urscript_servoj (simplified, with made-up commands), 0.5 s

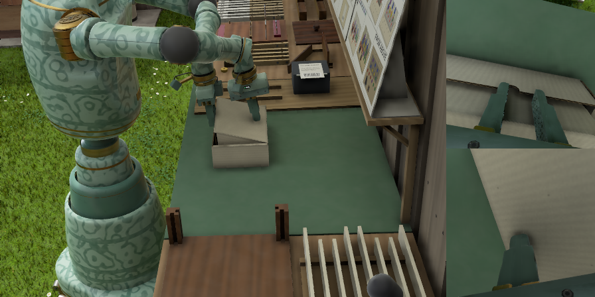R joints 104 30 -117 100 101 -74 5, 518 -142 893, 19 -1 -98, -98 2 -19, 0. L joints 86 -13 -97 80 105 -102 125, 391 -142 888, 10 0 -99, 2 100 0, 30. Torso joints 315. Base. Camera 557 -1766 1759, -8 86 -51, 100 5 -7
right: servoj([1.8214, 0.5206, -2.0340, 1.7368, 1.7596, -1.2921, 0.0849])
right: rq_move(255)
left: servoj([1.5075, -0.2211, -1.6884, 1.3943, 1.8386, -1.7766, 2.1828])
left: rq_move(186)
set_torso([0.315])
set_base([0.000, 0.000, 0.0000])

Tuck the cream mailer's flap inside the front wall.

right: servoj([1.8001, 0.5147, -2.0395, 1.7269, 1.7605, -1.2809, 0.0796])
left: servoj([1.5261, -0.2224, -1.7123, 1.4624, 1.7965, -1.7766, 2.2497])
left: rq_move(164)
